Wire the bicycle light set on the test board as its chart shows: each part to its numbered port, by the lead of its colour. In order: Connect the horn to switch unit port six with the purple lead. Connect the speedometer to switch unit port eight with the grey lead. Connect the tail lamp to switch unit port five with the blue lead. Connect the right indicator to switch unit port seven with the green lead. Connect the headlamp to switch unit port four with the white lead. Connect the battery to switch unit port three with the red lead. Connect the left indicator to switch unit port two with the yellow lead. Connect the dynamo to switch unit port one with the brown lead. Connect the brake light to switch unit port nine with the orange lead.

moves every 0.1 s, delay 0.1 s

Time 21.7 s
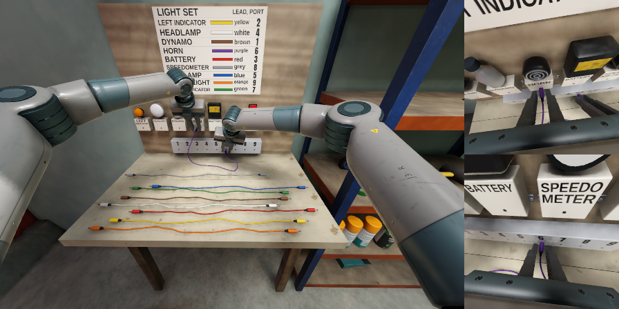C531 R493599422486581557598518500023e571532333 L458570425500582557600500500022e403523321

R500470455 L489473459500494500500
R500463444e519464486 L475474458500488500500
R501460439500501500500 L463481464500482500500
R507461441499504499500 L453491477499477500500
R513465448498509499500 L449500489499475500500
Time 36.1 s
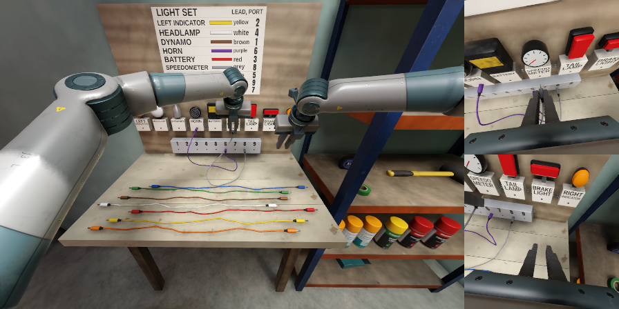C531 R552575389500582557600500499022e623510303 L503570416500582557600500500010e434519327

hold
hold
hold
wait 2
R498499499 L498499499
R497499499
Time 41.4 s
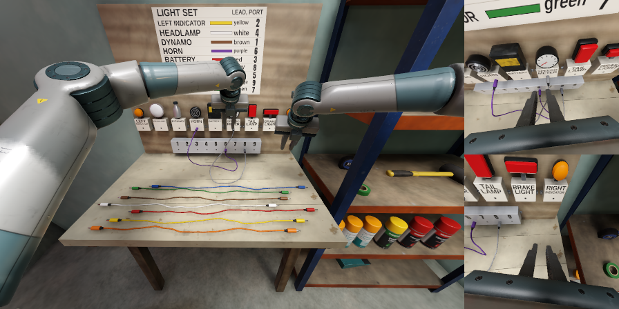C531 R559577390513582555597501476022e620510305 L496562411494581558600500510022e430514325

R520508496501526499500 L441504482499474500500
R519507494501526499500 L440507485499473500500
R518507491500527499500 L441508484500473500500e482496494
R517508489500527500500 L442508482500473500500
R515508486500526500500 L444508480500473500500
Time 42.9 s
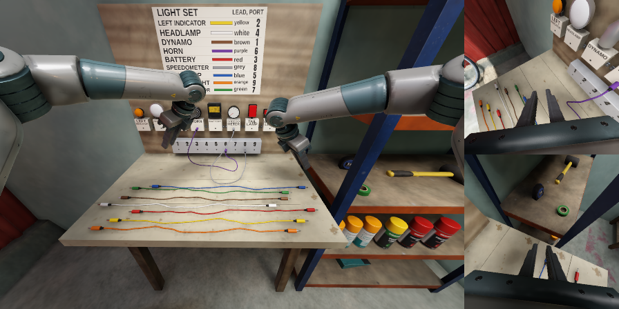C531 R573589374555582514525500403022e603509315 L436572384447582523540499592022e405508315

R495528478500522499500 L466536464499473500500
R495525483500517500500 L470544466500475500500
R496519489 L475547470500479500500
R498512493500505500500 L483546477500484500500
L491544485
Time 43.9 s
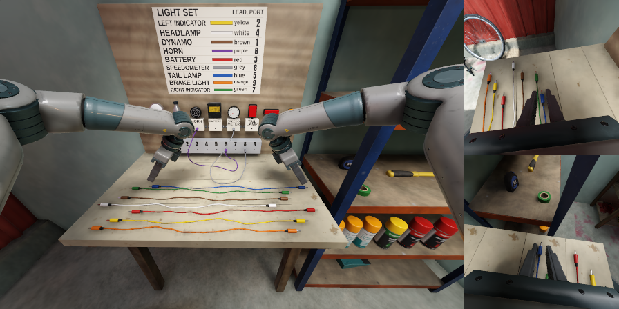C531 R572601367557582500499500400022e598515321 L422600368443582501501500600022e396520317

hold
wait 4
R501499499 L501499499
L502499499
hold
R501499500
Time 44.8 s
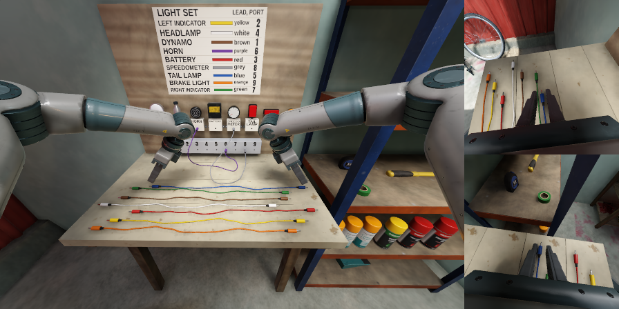C531 R572600367557582500499500400022e598515321 L422601368443582501501500600022e396520317

hold
hold
hold
R501505499500501500500 L501504500
R502511500500502500500 L501510500500499500500
R503519501 L502519500
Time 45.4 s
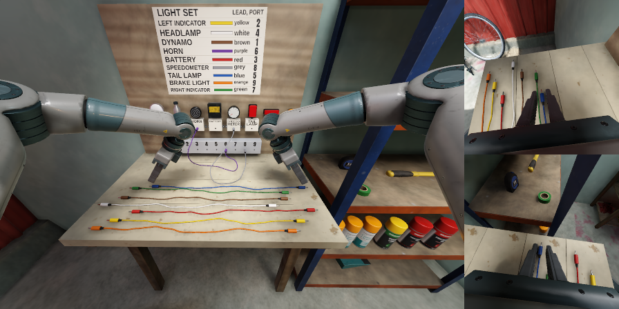C531 R572601367557582500499500400022e598515321 L422601368443582501501500600022e397520318

R503523501500502500500 L502524501500498500492e507512508
R502523500 L502520500e506511507
R501518500 L501513500e505507505
R501511499 L501506502
L500502505
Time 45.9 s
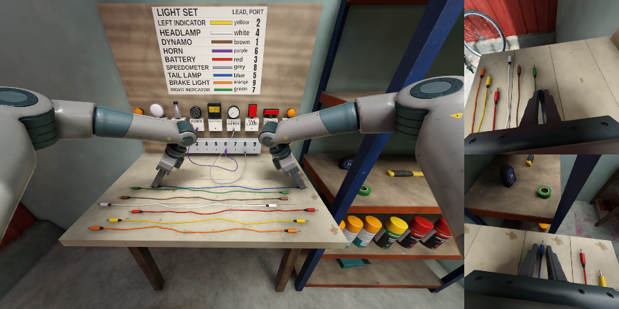C531 R573609367557582498497500400022e598520323 L423608369443582499499500600014e398524320

L500502504
R500500499 L500502502
L500503500
L500502499
hold
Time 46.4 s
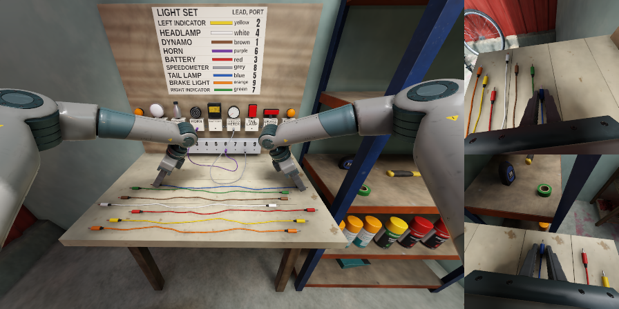C531 R573610367557582498497500400022e598521323 L423610370443582499499500600014e399525320

hold
R500499499500500500478 L500500499500500500485
hold
hold
hold
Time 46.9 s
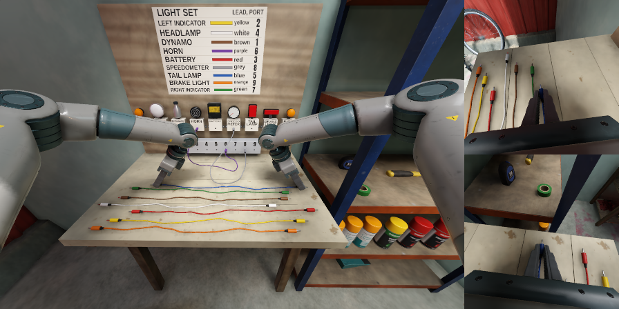C531 R573610367557582498497500400011e598521323 L423610370443582499499500600010e399525321

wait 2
R499493499 L501493499
R498485500 L502483499
R494469501500499500500e494484495 L504464500500501500500
R492455503500497500500e492477493 L507446501500503500500
R489446509500492500500e491473491 L511434506500509500500
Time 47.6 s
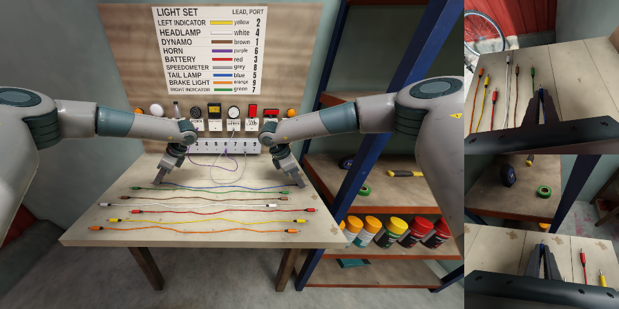C531 R572607368557582498497500400010e598519322 L423606370443582499499500600010e399523320

R489444518500485500500e491474491 L514430511500515500500
R489454525500480500500 L517435515500520500500
R490467529500476500500 L519444518500524501500
R489477530500475500500 L520463518500525501500
R488482531501474500500 L522479519500526501500
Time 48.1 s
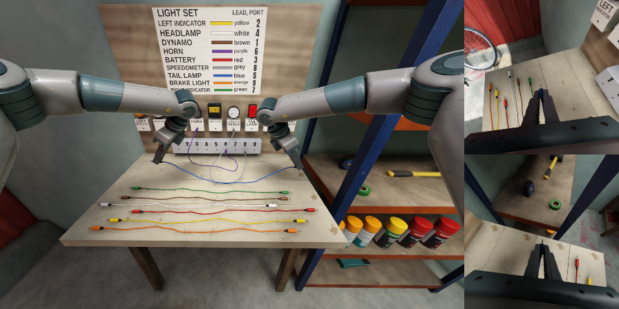C531 R568588375556582509516500401010e595510319 L429582375444582511519500598010e401511315

R485484530501474500500 L523492518500526500500
R483485530501474500500 L524498517501526500500
R481485528501474500500 L526501515501526500500
R479485527501473500500 L528502514501526500500
R477485525500473500500 L530501513500527499500
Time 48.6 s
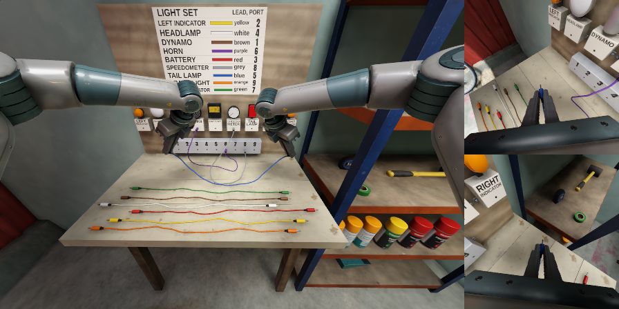C531 R562582387550582528550500413010e595508318 L438577382451582530552500586010e402509314

R475485524500473500500 L532501512500527499500e500502501
R472485522500474500500 L534502510500527499500
R470485520501474500500e498498500 L536502508500526500500
R469485518501474500500 L537502505500526500500
R468484517501474500500 L539502503500526500500
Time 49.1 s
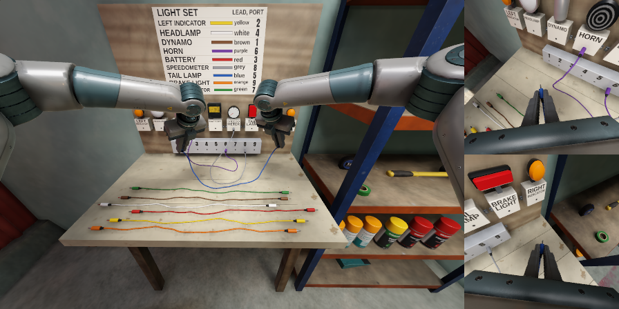C531 R552577397537582544577499436010e595507318 L450578388465582545579500561010e402509314

R467485514500474500500 L540502501500526499500
R466485512500473500500 L541502499500527499500
R464486510500473501500 L542502498500527499500
R464486510501474501500 L542504498501526500500
R464490518501474501500 L541512505501525500500
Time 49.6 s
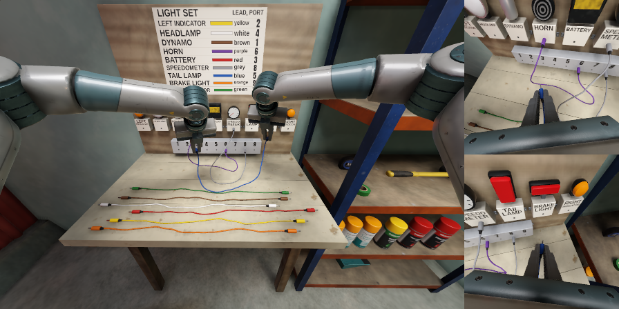C531 R539571403519582554595499468010e596507317 L466579388483582554595500530010e402511315

R466495527501476500500 L539522515500523500500
R473501536500481500500 L529532529500518499500
R481506538500487500500 L519538541500512499500e515532520
R490505529 L509540551e519533520
L504536555
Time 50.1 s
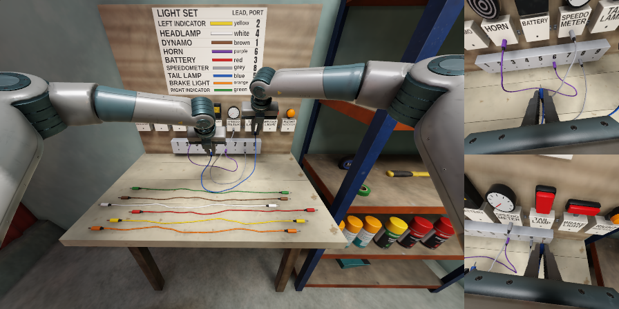C531 R527570413502583556600500497010e592512322 L479588396499582557600500502010e405519321

R499500505 L502527550
L500517540
L500509525
hold
R500499499 L499500504
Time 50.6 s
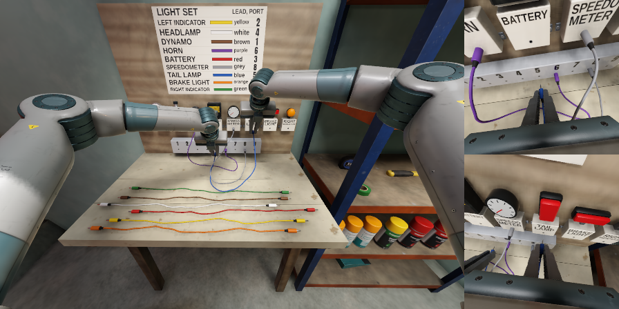C531 R525570417500582557600500499010e590514323 L481599414501582557600500499010e412528326

hold
hold
R500499502 L500499503
R500499506 L500499506
R500499511 L500499511
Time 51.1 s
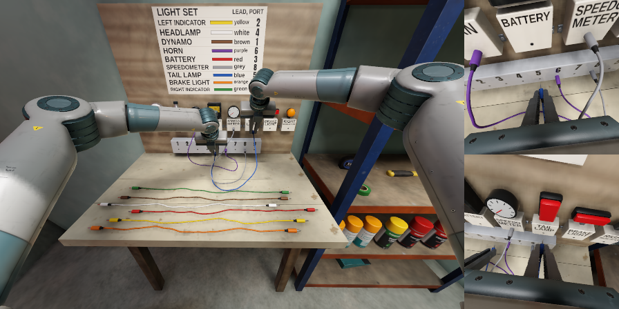C531 R526570418501582557600500499010e590514323 L481599416501582557600500499010e412529327

R500499514 L500499514
R500498515 L500499515
R500498514e488505505 L500498514
R500499510501500500500 L500498509
L500498506
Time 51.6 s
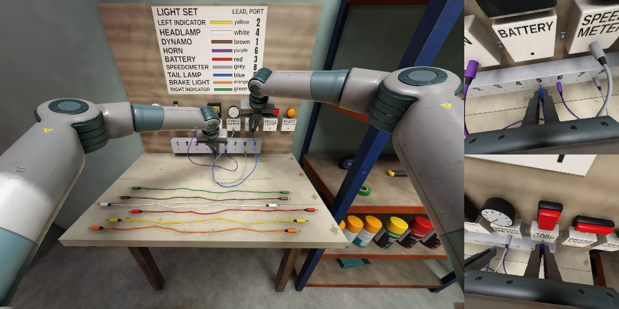C531 R525570423500582557600500499010e586516325 L481599421500582557600500499010e415530328

hold
hold
hold
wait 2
R500499504 L500499504
R500499507 L500499508
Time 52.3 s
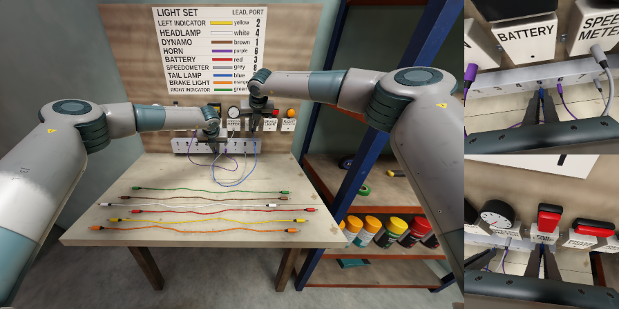C531 R525570425501582557600500499010e585516325 L481599422500582557600500500010e416531329

R500499510 L500499510
R500499511 L500499512
R500500511 L500499512
hold
hold
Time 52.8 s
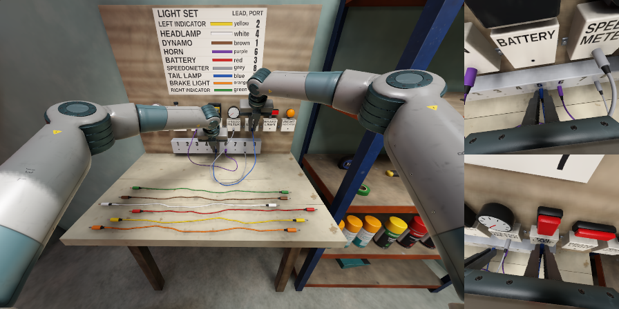C531 R525570427501583556600500499010e583517327 L481599424500583556600500500010e418532330

hold
hold
R500499503 L500499504
R500499500 L500499501
R500499498 L500499499
R500499497 L500499498
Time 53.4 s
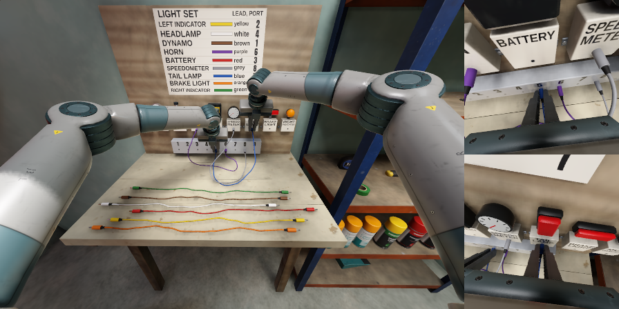C531 R525571427501583556600500499010e583517327 L481599424500583556600500500010e418532330

L500499498
hold
hold
L500499498
hold
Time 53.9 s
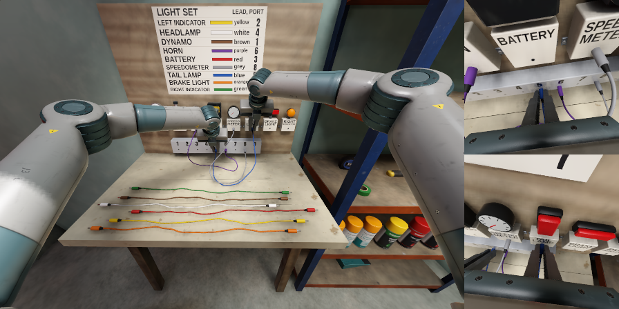C531 R525570426501582558600500499010e584516325 L481599423500582557600500500010e417531329

hold
R500499498500500500512 L500499498500500500512
hold
hold
hold
R501499498 L499498498
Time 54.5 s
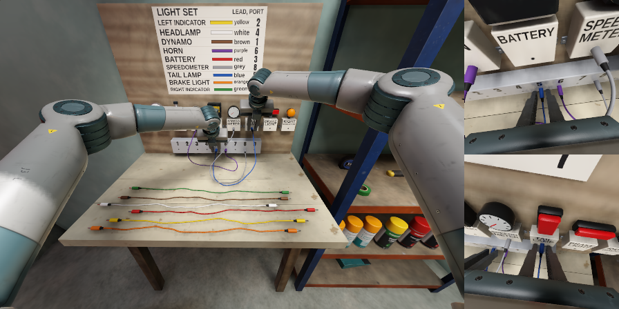C531 R525570426501582558600500499022e585516325 L481599423500582557600500500022e417531329

R500496493 L500496493
R501491485 L499490486
R503481469500502500500 L500480470
R506475455500506500500 L499470455
R513477450500512500500 L500463443
